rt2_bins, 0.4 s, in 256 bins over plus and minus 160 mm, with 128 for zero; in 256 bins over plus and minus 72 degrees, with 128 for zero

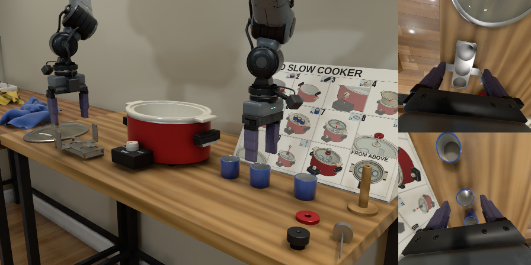R 354 -462 82, 0 0 -100, -100 -5 0, 71. L 169 105 103, 0 0 -100, 100 2 0, 86. Base. Camera -361 -991 369, 67 69 -26, 72 -70 0

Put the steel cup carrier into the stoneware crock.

0 128 128 128 128 128 128 63 128 127 87 128 128 127 22 128 128 128
